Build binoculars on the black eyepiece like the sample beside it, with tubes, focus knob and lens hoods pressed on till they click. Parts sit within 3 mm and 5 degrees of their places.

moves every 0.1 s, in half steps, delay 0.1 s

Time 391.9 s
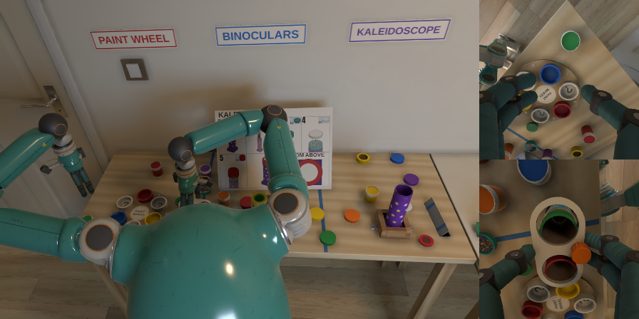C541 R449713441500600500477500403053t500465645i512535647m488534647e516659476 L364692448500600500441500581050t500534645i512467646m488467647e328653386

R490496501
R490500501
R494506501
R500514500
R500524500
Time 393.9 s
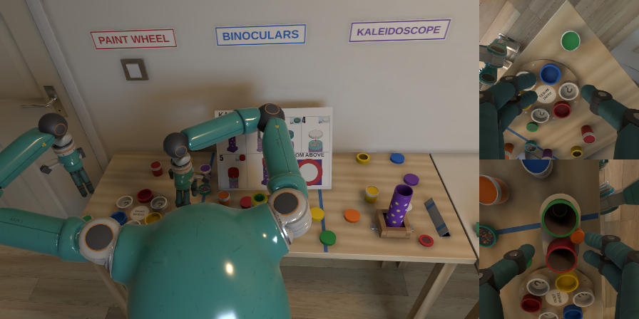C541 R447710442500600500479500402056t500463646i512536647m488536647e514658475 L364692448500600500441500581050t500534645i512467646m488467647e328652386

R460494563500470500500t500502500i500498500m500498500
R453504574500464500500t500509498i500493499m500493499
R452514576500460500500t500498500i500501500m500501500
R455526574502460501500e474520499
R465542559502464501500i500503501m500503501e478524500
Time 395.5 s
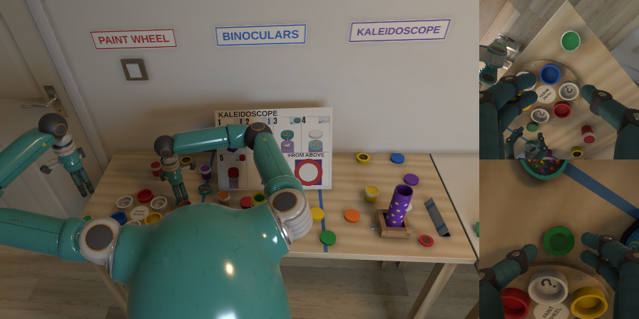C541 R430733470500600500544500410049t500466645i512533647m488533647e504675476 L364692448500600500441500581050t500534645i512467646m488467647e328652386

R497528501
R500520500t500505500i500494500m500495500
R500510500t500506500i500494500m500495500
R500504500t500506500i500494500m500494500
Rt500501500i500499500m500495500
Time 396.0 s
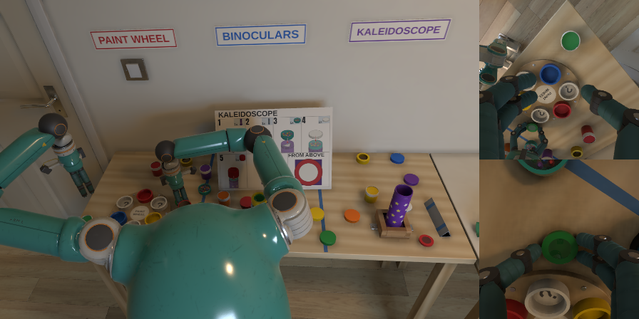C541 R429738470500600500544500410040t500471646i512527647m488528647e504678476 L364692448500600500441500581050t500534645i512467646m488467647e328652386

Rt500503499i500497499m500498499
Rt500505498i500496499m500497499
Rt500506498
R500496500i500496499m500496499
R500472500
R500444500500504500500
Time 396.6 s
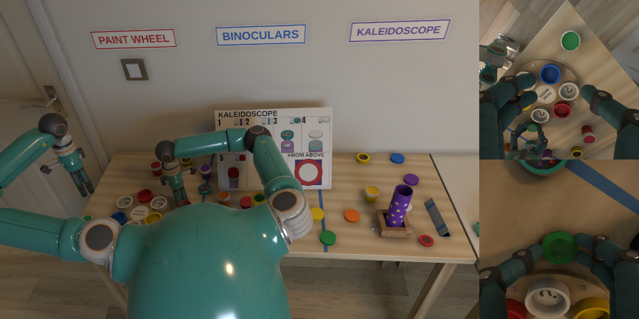C541 R429738470500600500544500410036t500473645i512525647m488526647e504678476 L364692448500600500441500581050t500534645i512467646m488467647e328652386

R503422495500518500500
R512410486500536500500e508442498
R523414472500548500500
R532426459500552500500
R537442455500550500500
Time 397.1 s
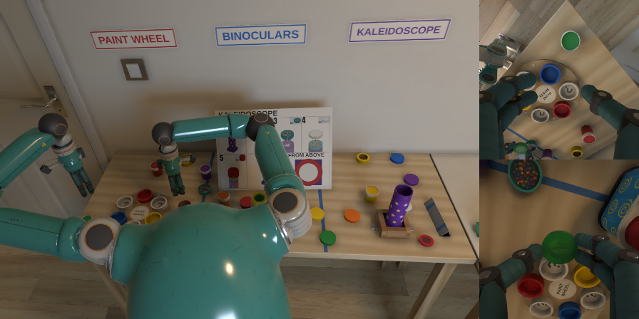C541 R433716466500600500517501401036t500473645i512525647m488526647e506666476 L364692448500600500441500581050t500534645i512467646m488467647e328652386

R538456454498548499500
R548468443498550499500
R557476432500554500500e537466496
R556484431500554500500
R552490436498550499500
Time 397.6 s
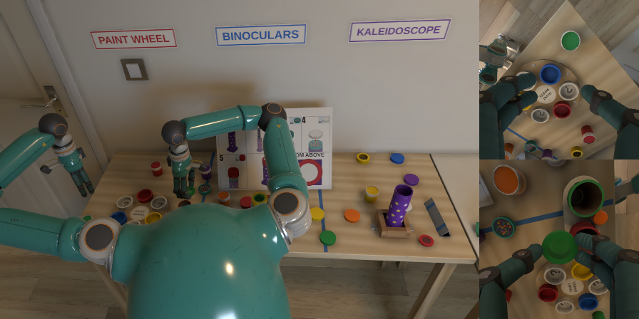C541 R446706450500600501468501405036t500473645i512525647m488526647e515657475 L364692448500600500441500581050t500534645i512467646m488467647e328652386

R540498452498538499500
R527506467498526499500
R514506483
hold
hold
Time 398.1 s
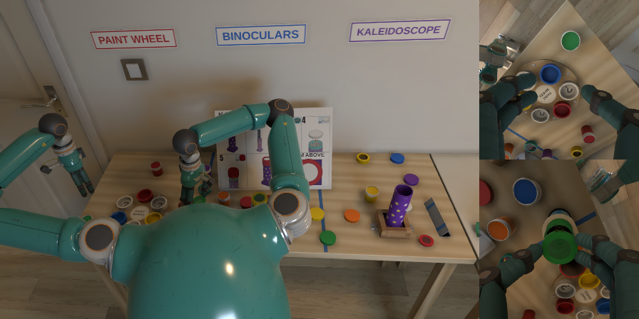C541 R454706440500600500445500416036t500473645i512525647m488526647e520653474 L364692448500600500441500581050t500534645i512467646m488467647e328653386

hold
R500516500
R500530500
R500528500
R500518500t500504499m500497499
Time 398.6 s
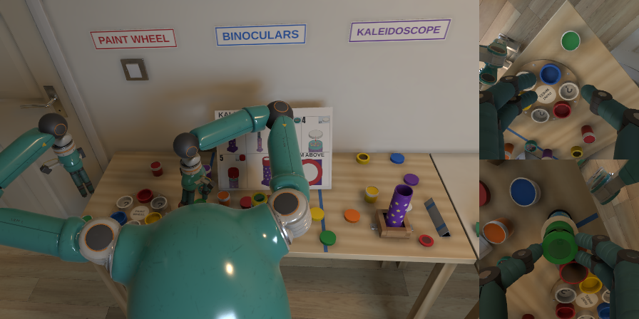C541 R454709440500600500446500416036t500473645i512525647m488526647e520656475 L364692448500600500441500581050t500534645i512467646m488467647e328652386

R500512500t500501500i500499500m500499500
R500510500t500499500i500501500m500501500
R500506500t500498500i500502500m500502500
Rt500497500i500504500m500504500
Rt500496500i500505500m500505500
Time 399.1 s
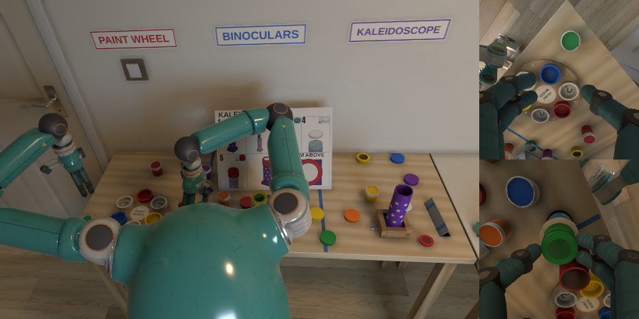C541 R454712440500600500446500416039t500471646i512527647m488527647e520658475 L364692448500600500441500581050t500534645i512467646m488467647e328652386

Rt500496500i500505500m500505500
hold
hold
R503478502500502500500t500497500i500504500m500504500
R512458503t500495500i500505500m500505500
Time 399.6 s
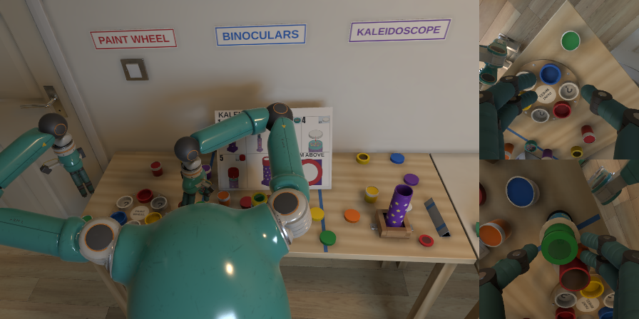C541 R454712440500600500446500416049t500467646i512532647m488532647e520658475 L364692448500600500441500581050t500534645i512467646m488467647e328652386

R535458509500504500500
R561466517500508500500e573478489
R581472523502510501500
R596472526502512501500
R600474526500512500500
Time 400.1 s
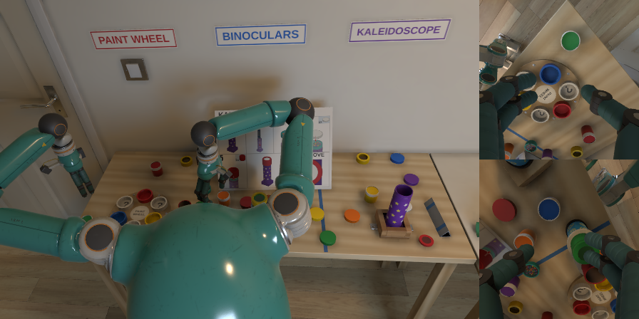C541 R469702444499600501440500420058t500462646i512537647m488537647e535652473 L364692448500600500441500581050t500534645i512467646m488467647e328653386

R600476526500512500500
R602484527500512500500
R605492527501512498500e615504425
R602496527501512498500e608502414
R602498527500512500500e599504403
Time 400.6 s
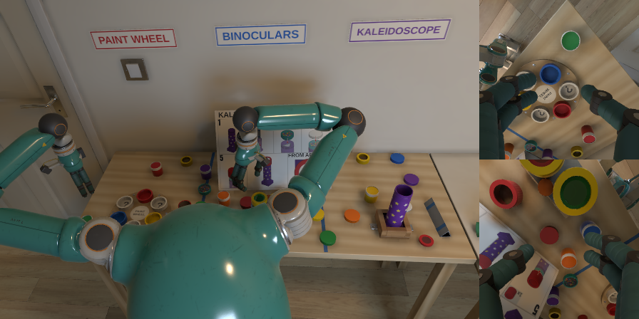C541 R498697452499600502431500428058t500462646i512537647m488537647e569653457 L364692448500600500441500581050t500534645i512467646m488467647e328653386

R604504529500512500500
R604508529501512498500
R602514527501512498500
R602520527503512499500
R600522526503512499500
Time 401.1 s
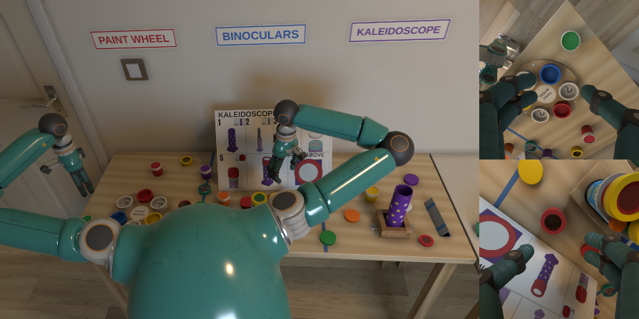C541 R524699459499600502424500435058t500462646i512537647m488537647e592654428 L364692448500600500441500581050t500534645i512467646m488467647e328653386

R602522527501512498500
R602522527501512498500
R600522526503512499500e507492435
R600522526503512499500e503496452
R599522528503512499500e502496465
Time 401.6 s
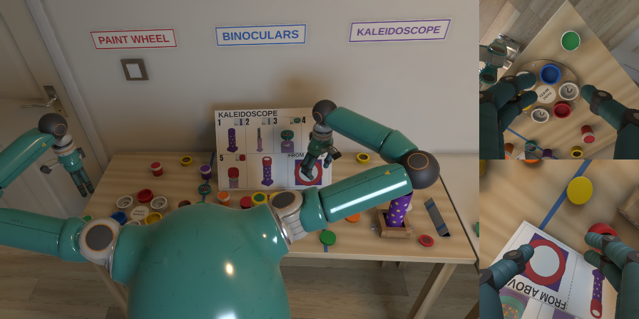C541 R555706467499600504416501445058t500462646i512537647m488537647e597651404 L364692448500600500441500581050t500534645i512467646m488467647e328653386

R599524528501512498500
R600524531501512498500
R598524537503512499500
R595522542503512499500
R588522552501512498500
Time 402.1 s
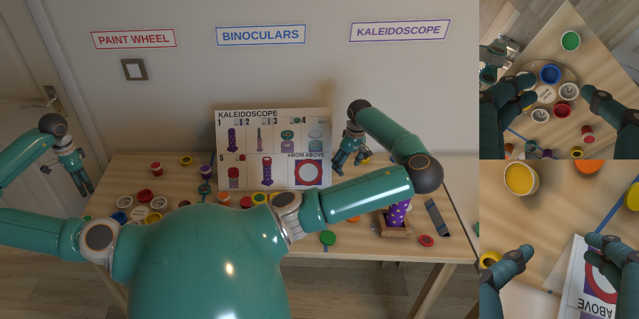C541 R583712476499600505411501455058t500462646i512537647m488537647e597650399 L364692448500600500441500581050t500534645i512467646m488467647e328652386

R582524565501514498500
R571524577503512499500
R560524586503512499500
R546522593501512498500
R534524597501512498500
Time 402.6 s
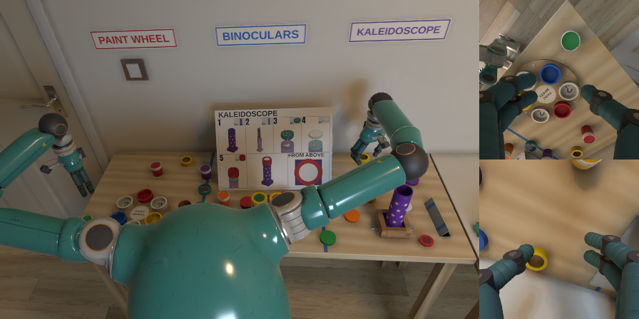C541 R603719496499600506406501466058t500462646i512537647m488537647e596655416 L364692448500600500441500581050t500534645i512467646m488467647e328652386

R520528588501510498500
R513534574504510498500
R507540550504508498500
R501542527501506498500
R499528512
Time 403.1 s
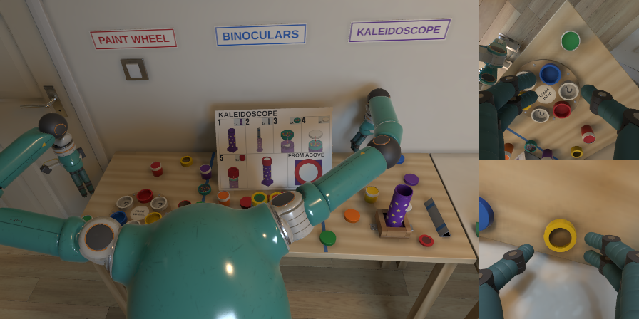C541 R608728515500600507403502475058t500462646i512537647m488537647e590665438 L364692448500600500441500581050t500534645i512467646m488467647e328652386

hold
hold
hold
R497516501
R497534501t500504500i500496500m500496500e497500501
R499536502t500505500i500495500m500495500e496502502
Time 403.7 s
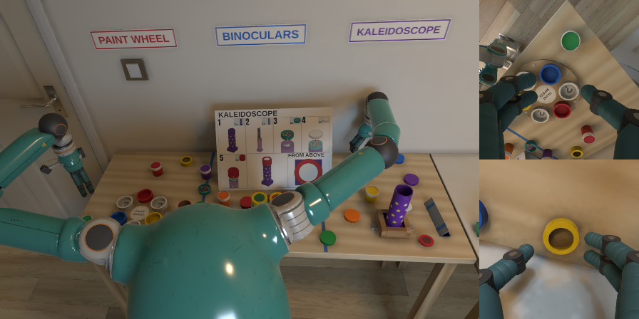C541 R608731516501600507403502476058t500462646i512537647m488537647e589667440 L364692448500600500441500581050t500534645i512467646m488467647e328652386

R499526502t500505500i500495500m500495500e499508502
R498516499t500505500i500494500m500495500
R500504500t500505500i500494500m500495500
Rt500501500i500494500m500494500
Rt500507499i500495499m500495499
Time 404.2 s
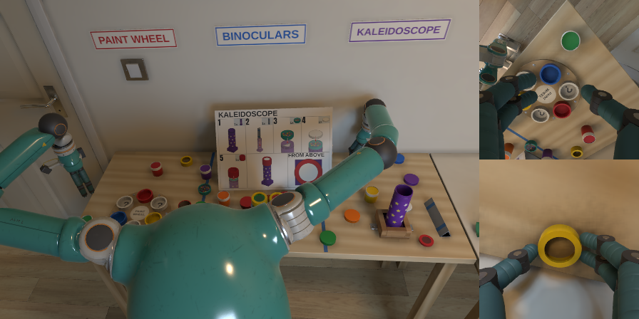C541 R608738516501600507403502476046t500468646i512531647m488531647e588669440 L364692448500600500441500581050t500534645i512467646m488467647e328653386

Rt500521494i500485496m500486496
Rt500534486i500475491m500476492
R500496500t500537483i500472489m500473490
R500470500500506500500t500537483i500471489m500472490
R499440497500512500500t500536484
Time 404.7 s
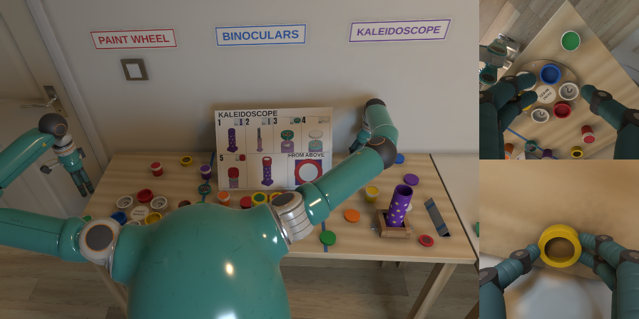C541 R608738516501600507403502476041t500471645i512529647m488528646e588668440 L364692448500600500441500581050t500534645i512467646m488467647e328653386

R498430489500516500500
R495434475500518500500
R492452451500520500500
R486468428500522500500
R474478413499524502500
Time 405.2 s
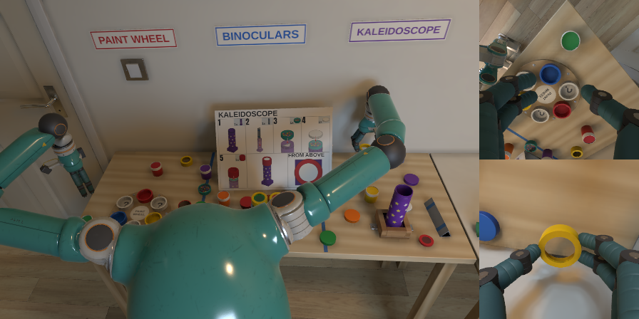C541 R607722512502600507401503489041t500471645i512529647m488528646e592662432 L364692448500600500441500581050t500534645i512467646m488467647e328653386

R461480404499526502500
R447478407499526502500
R435478413499526502500
R423478424499528502500e504484433
R413478437499528502500
